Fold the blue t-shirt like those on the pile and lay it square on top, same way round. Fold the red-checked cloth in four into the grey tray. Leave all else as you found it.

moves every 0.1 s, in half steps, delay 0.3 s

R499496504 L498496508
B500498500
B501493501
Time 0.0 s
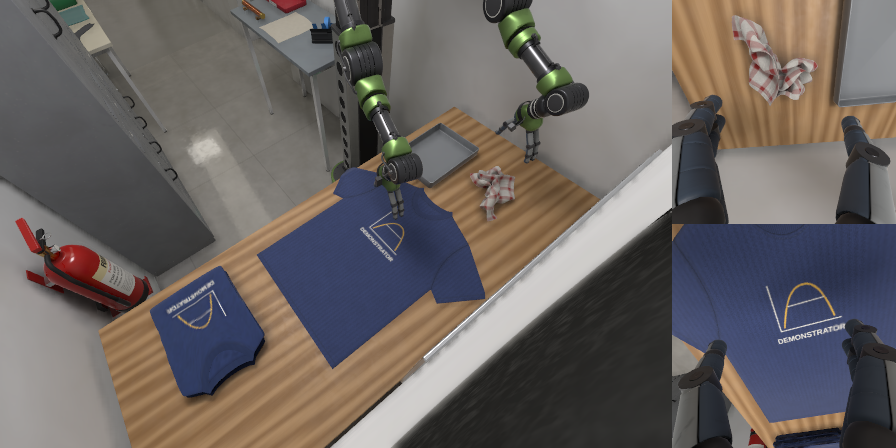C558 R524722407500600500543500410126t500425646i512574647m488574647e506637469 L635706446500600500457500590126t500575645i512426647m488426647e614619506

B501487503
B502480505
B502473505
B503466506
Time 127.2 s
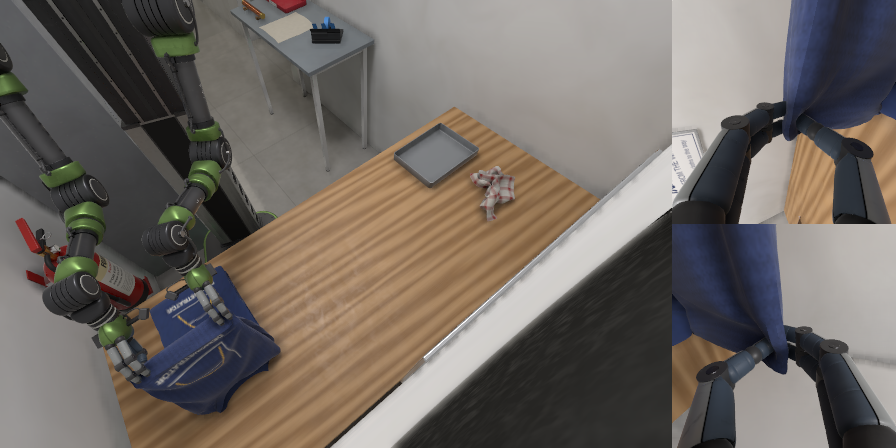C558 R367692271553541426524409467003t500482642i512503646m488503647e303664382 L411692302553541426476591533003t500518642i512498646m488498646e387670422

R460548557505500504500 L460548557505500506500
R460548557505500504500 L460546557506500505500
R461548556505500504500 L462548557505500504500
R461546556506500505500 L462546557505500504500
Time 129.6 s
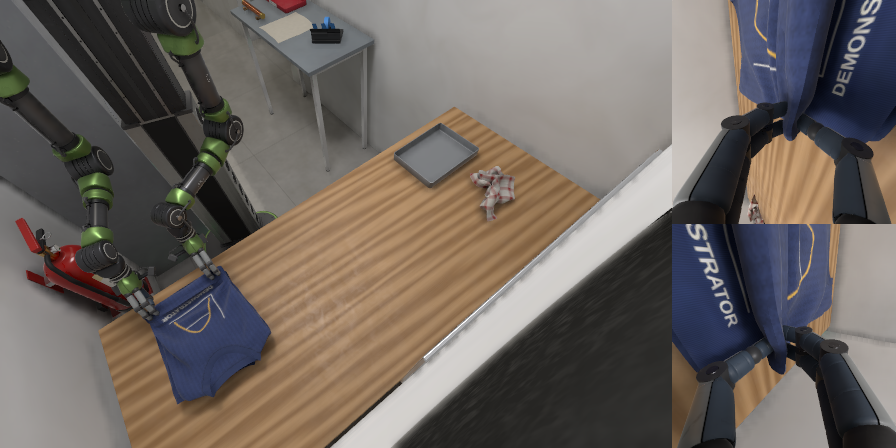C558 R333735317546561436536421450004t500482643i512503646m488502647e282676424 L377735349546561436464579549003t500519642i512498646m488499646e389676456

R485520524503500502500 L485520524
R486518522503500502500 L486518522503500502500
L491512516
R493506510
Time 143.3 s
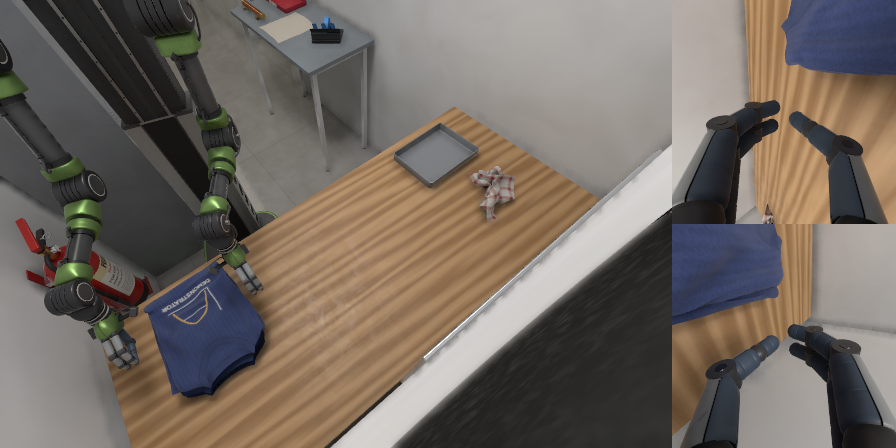C558 R338722281544558431532418452010t500486645i512513647m488513647e292671393 L418724332545564438463577552010t500514645i512487646m488487646e389675443

hold
hold
R500500500
hold
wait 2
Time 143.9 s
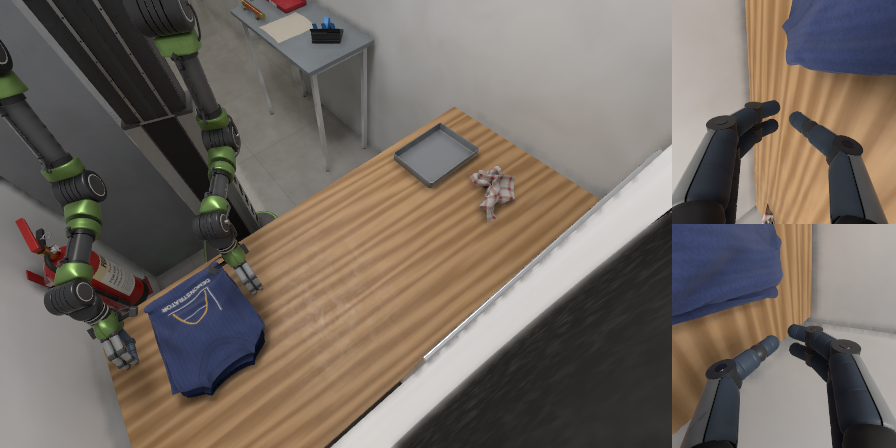C558 R338722281544557431531418452010t500486645i512513647m488513647e292671394 L418723332545564438463577552010t500514645i512487646m488487646e389675443

hold
B500501500
B500505502
B500511504
B501518505
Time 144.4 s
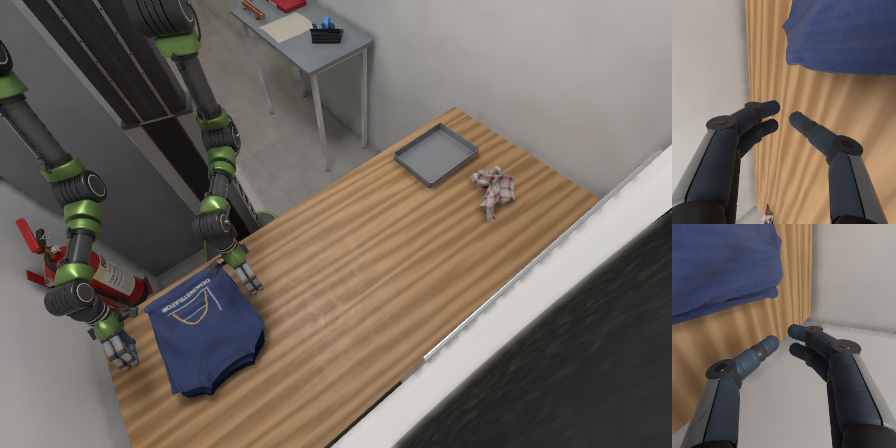C558 R338722281544557431531418452010t500486645i512513647m488513647e292671393 L418723332545564438463577552010t500514645i512487646m488487646e389675443

B501524507
B501529509
B501534511
B501539513
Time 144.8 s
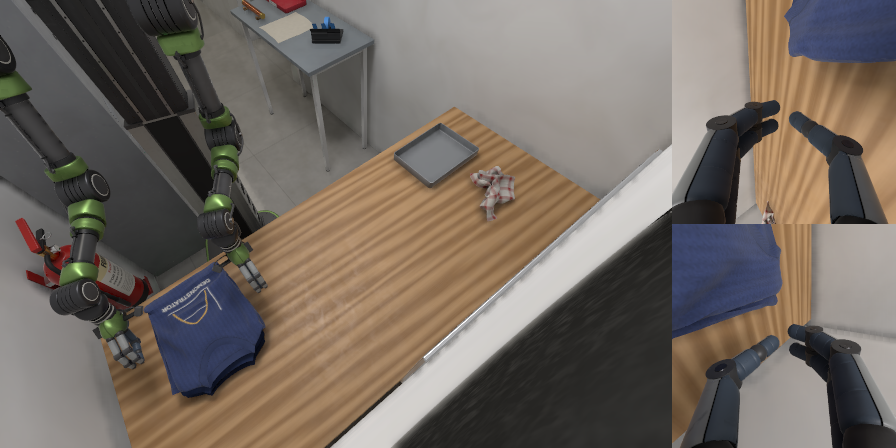C558 R343722282545557432532418452010t500486645i512513647m488513647e297671394 L423723333546564438462577552010t500514645i512487646m488487646e394675445

B501544515
B501549516
B501553517
B501556518
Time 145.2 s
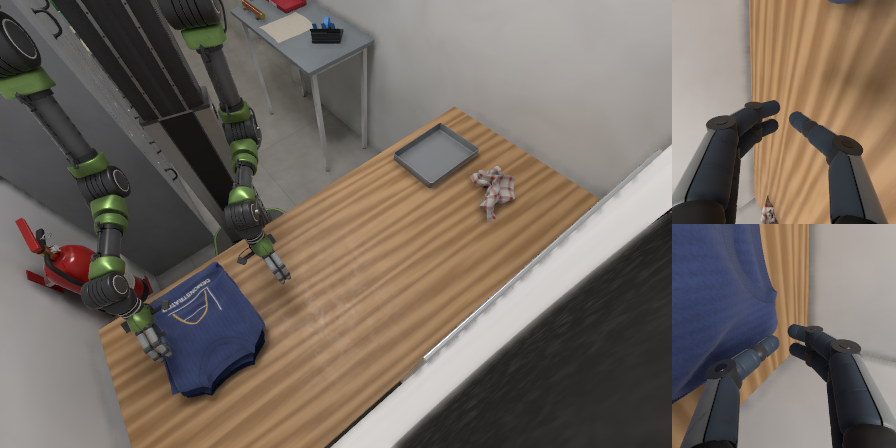C558 R363722286547557433533418453010t500486645i512513647m488513647e313671397 L442723341547564440460577550010t500514645i512487646m488487646e408675451

B501560519
B501563520
B501565521
B501567522
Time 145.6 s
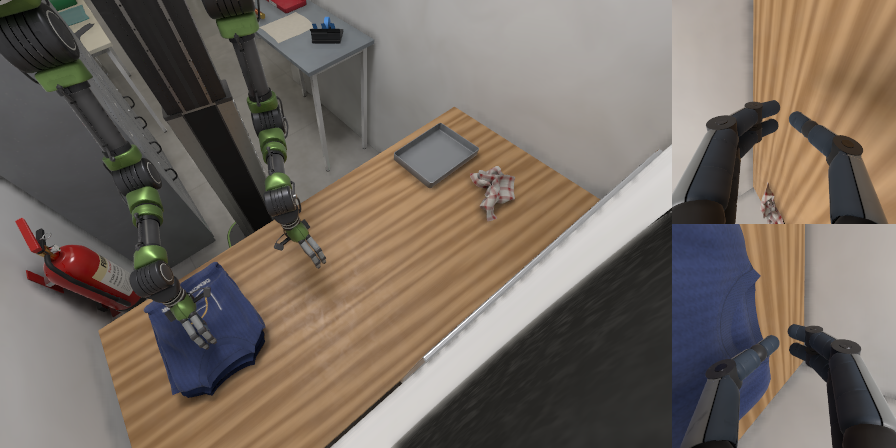C558 R394722295551557436536418455010t500486645i512513647m488513647e338671402 L470723353550564442458577548010t500514645i512487646m488487646e431675462

B501569522
B501570523
B501570523
B501570523
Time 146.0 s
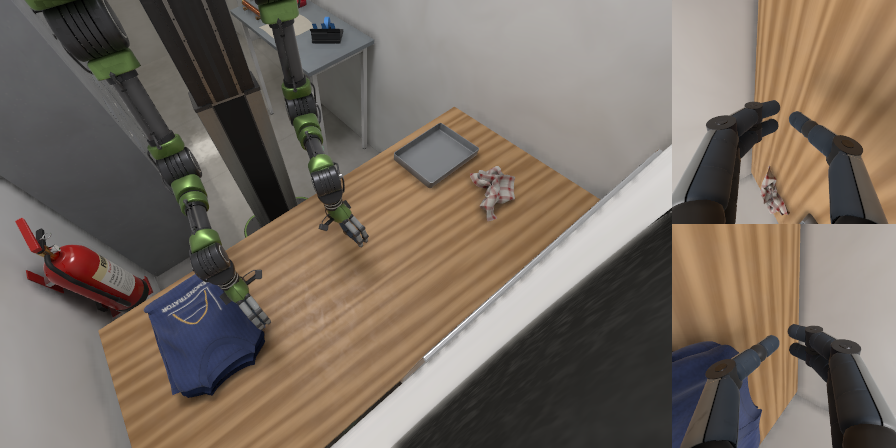C558 R432722307555557439539418457010t500486645i512513647m488513647e369671411 L504723370554564446455577546010t500514645i512487646m488487646e457675476

B501570522
B501569522
B501567522
B501565521
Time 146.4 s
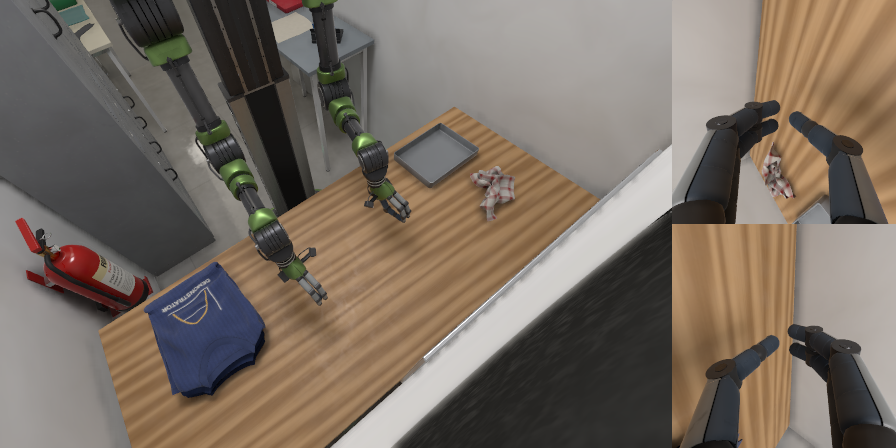C558 R467722322558558443541418460010t500486645i512513647m488513647e402671423 L535723389557564449452577543010t500514645i512487646m488487646e486675494

R498498501 B501563520
B501560519
B501556518
B501552517
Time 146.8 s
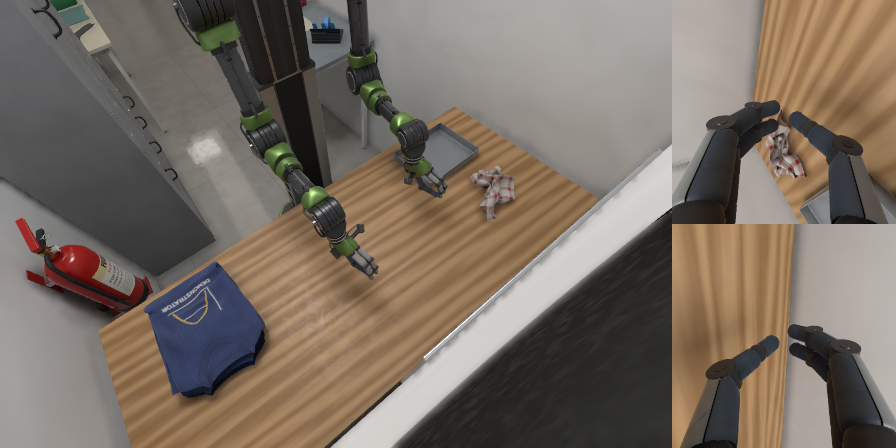C558 R509722342562558447544418463010t500486645i512513647m488513647e433671436 L572723414561564453449577539010t500514645i512487646m488487646e511675513

B501548516
B501544514
B501539513
B501534511
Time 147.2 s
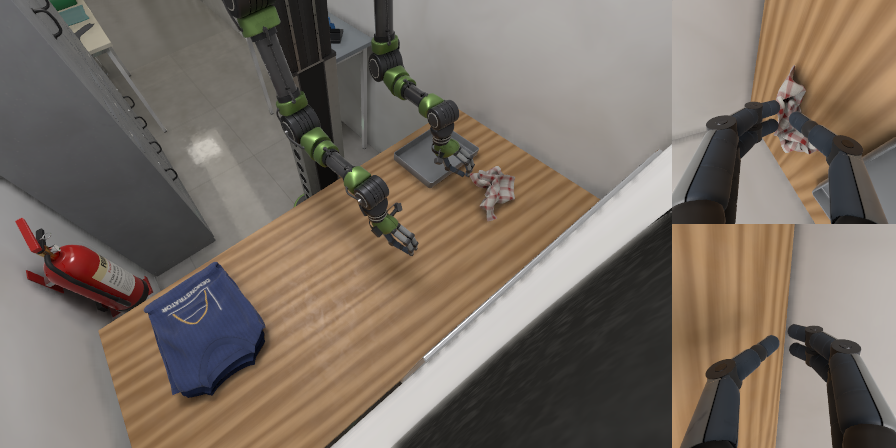C558 R540722360565558451546418466010t500486645i512513647m488513647e458671449 L598724435563564457447577536010t500514645i512487646m488487646e532675530

B501528509
B500523507
L495498499 B500517506
B500511504
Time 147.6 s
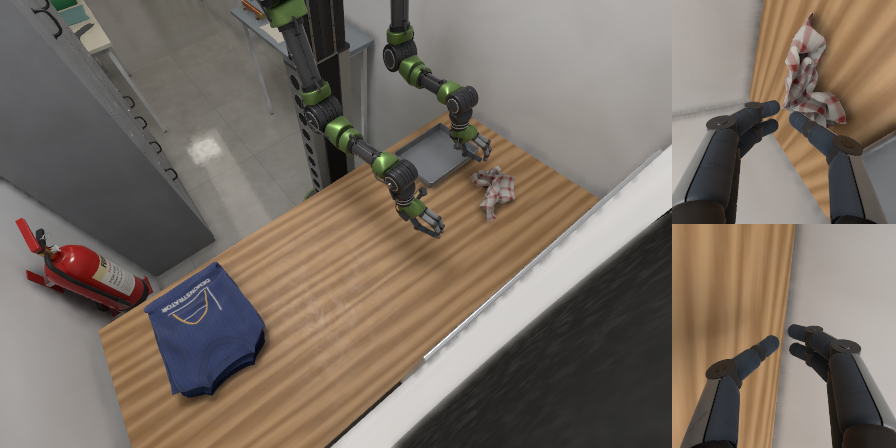C558 R561722373567558453548418468010t500486645i512513647m488513647e475671459 L616724451565564459445577534010t500514645i512487646m488487646e546675543

B500505502
hold
hold
hold
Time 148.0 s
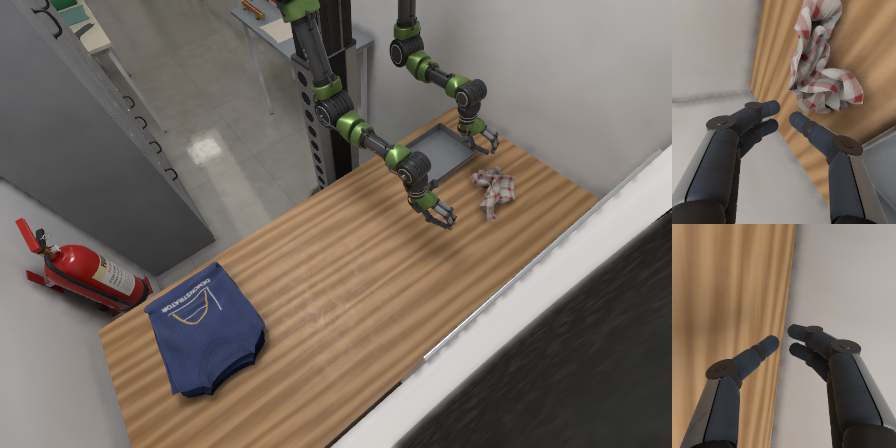C558 R570722379568558454548418469010t500486645i512513647m488513647e482671464 L623724458566564460445577533010t500514645i512487646m488487646e552675549

hold
hold
E499500
E487498
